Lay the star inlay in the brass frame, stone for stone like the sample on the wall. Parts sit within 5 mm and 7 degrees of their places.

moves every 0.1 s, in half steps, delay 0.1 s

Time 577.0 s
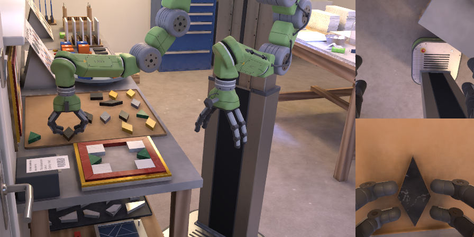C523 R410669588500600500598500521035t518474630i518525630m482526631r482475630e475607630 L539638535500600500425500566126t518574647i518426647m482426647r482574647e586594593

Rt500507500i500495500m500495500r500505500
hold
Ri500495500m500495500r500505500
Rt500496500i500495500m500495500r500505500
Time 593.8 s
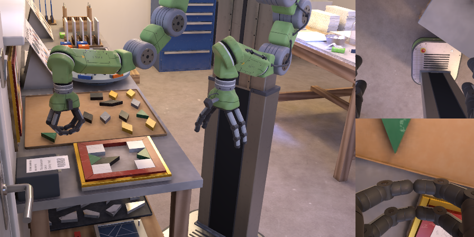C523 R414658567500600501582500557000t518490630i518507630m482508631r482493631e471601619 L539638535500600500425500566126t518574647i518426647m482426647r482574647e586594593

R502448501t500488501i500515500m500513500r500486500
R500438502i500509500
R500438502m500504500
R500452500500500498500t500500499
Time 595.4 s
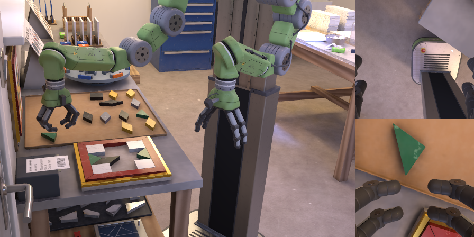C523 R404659574500600500573500568029t518478631i518522630m482523630r482478631e467600620 L539638535500600500425500566126t518574647i518426647m482426647r482574647e586594593

R458530536500480502500
R471518524499486502500
R486510516499492502500
R496504507
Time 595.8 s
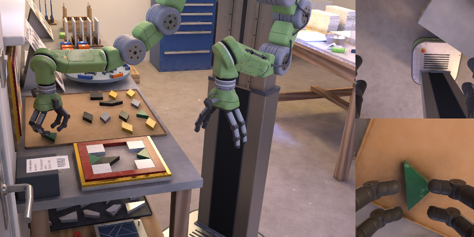C523 R396665581501600500563500577029t518478631i518522630m482523630r482478631e461598622 L539638535500600500425500566126t518574647i518426647m482426647r482574647e586594593

hold
hold
hold
R502506501
R504512501
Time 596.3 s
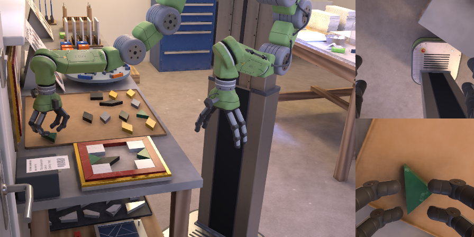C523 R396665582500600500563500578029t518478631i518522630m482523630r482478631e461599622 L539638535500600500425500566126t518574647i518426647m482426647r482574647e586594593

R504516501
R502514501500498500500
R502508501
R502502500500500500500
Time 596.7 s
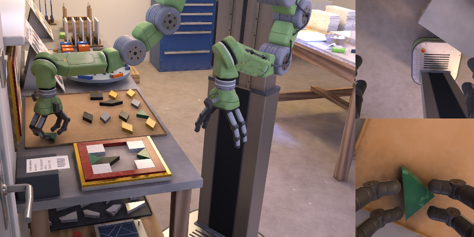C523 R396669582500600500562500578029t518478631i518522630m482523630r482478631e461599622 L539638535500600500425500566126t518574647i518426647m482426647r482574647e586594593

R502500500
hold
hold
Rt500504500i500497500m500497500r500503500
Rt500506500i500495500m500495500r500505500
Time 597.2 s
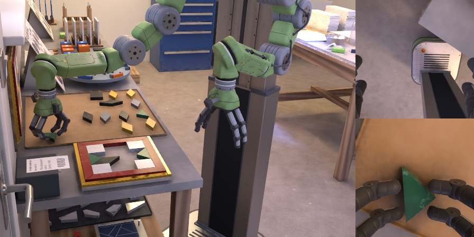C523 R396669581500600500562500578029t518478631i518522630m482523630r482478631e461599622 L539638535500600500425500566126t518574647i518426647m482426647r482574647e586594593

Rr500505500
Rt500503500i500495500m500495500r500505500
Rt500502500i500495500m500495500r500505500
Rt500498499i500498499m500498499r500502499
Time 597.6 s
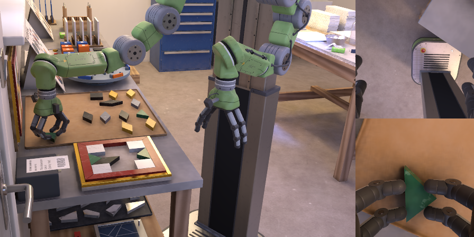C523 R396669581500600500562500578019t518483631i518518631m482518631r482482631e461599622 L539638535500600500425500566126t518574647i518426647m482426647r482574647e586594593

Rt500501497i500494496m500493496r500507496
Rt500504496i500489493m500489493r500511493
R502498501t500506496i500488493m500488493r500513493
R502490501t500506497i500488494
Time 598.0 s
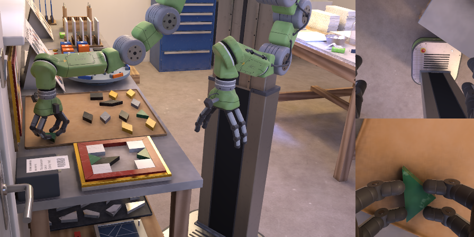C523 R396669581500600500562500578019t518482629i518517630m482517630r482483630e461599622 L539638535500600500425500566126t518574647i518426647m482426647r482574647e586594593

R502478501
R503460497
R513452493500496500500
R528458480500490500500
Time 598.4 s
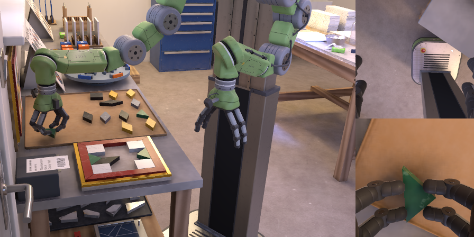C523 R396664581500600500562500578019t518482629i518517630m482517630r482483630e462599622 L539638535500600500425500566126t518574647i518426647m482426647r482574647e586594593

R543472468500482500500
R562486451500476500500
R577496439502470500500
R588498432502466500500
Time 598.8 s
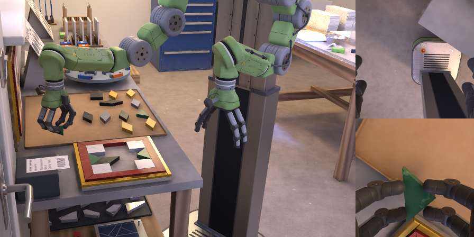C523 R407659573500600500550500586019t518482629i518517630m482517630r482483630e467599621 L539638535500600500425500566126t518574647i518426647m482426647r482574647e586594593

R591498429500466498500
R591498429500464498500
R589500430500464500500
R589498430498466500500
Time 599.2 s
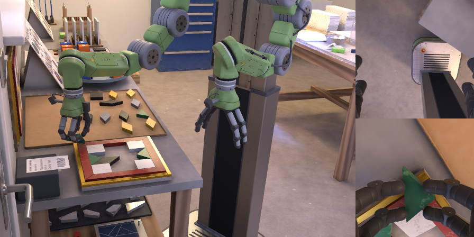C523 R426659557500600501526499597019t518482629i518517630m482517630r482483630e475601616 L539638535500600500425500566126t518574647i518426647m482426647r482574647e586594593

R591498429498466499500
R589498430500464498500
R589498430500464498500
R589498430498464499500
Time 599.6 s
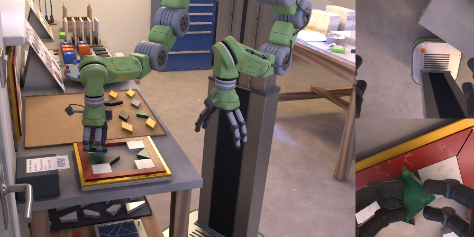C523 R447659540500600501496499600019t518482629i518517630m482517630r482483630e483599608 L539638535500600500425500566126t518574647i518426647m482426647r482574647e586594593

R588500432498466499500
R575502439500470500500
R564504451500476500500
R543508468498484499500
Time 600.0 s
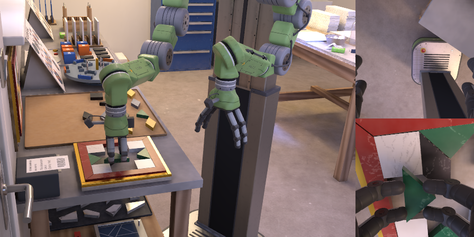C523 R462660528500600501476499597019t518482629i518517630m482517630r482483630e487597601 L539638535500600500425500566126t518574647i518426647m482426647r482574647e586594593

R527510483498490499500
R511506493
hold
hold
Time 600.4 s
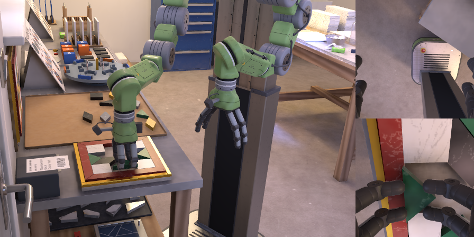C523 R467661524500600501470500595019t518482629i518517630m482517630r482483630e489595597 L539638535500600500425500566126t518574647i518426647m482426647r482574647e586594593

hold
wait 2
R499498504
hold
hold
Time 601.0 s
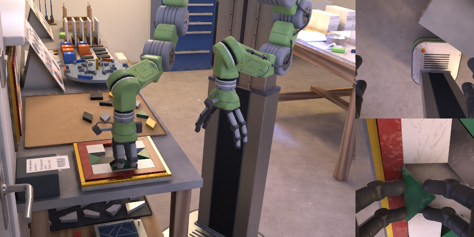C523 R467661524500600500470500595019t518482629i518517630m482517630r482483630e489596598 L539638535500600500425500566126t518574647i518426647m482426647r482574647e586594593

hold
R500500502
R500502502498502500500
R502506501
R500510502
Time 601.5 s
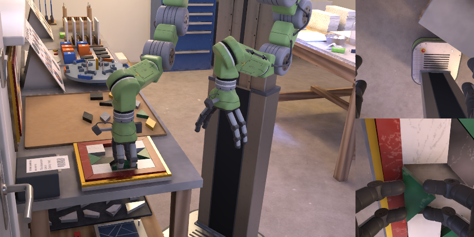C523 R467662524500600500471500596019t518482629i518517630m482517630r482483630e489596598 L539638535500600500425500566126t518574647i518426647m482426647r482574647e586594593

R500510502
R500512502
R500508502
R500504502t500505498i500491496m500491496r500510496
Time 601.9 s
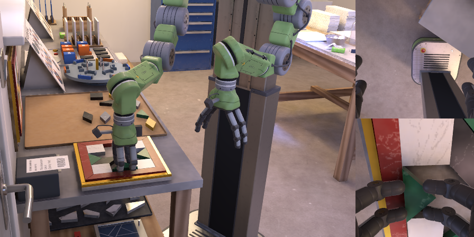C523 R467664524500600500471500596019t518482629i518517630m482517630r482483630e489596598 L539638535500600500425500566126t518574647i518426647m482426647r482574647e586594593

Rt500502500i500497499m500497499r500503499
R500500502t500499500i500501500m500501500r500499500
Rt500498500
Rt500497500i500503500m500503500r500497500
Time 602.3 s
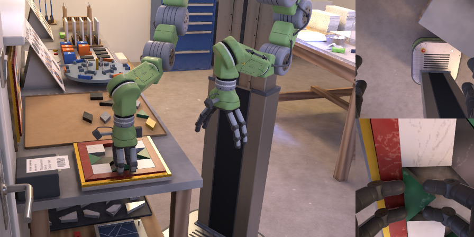C523 R467665524500600500471500596019t518482630i518517630m482517631r482482631e489596598 L539638535500600500425500566126t518574647i518426647m482426647r482574647e586594593

Ri500504500m500503500r500497500
Rm500503500
hold
hold
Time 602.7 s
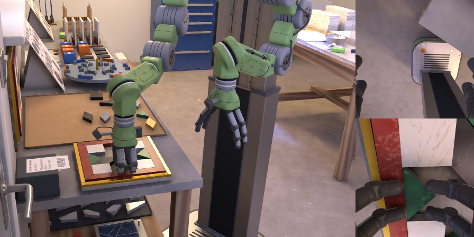C523 R467665524500600500471500596025t518479630i518521630m482520631r482480631e489596598 L539638535500600500425500566126t518574647i518426647m482426647r482574647e586594593

hold
R501490504
R500482506t500500501
R494478516500506500500
R487482530500512500500t500498500i500502500m500502500r500497500
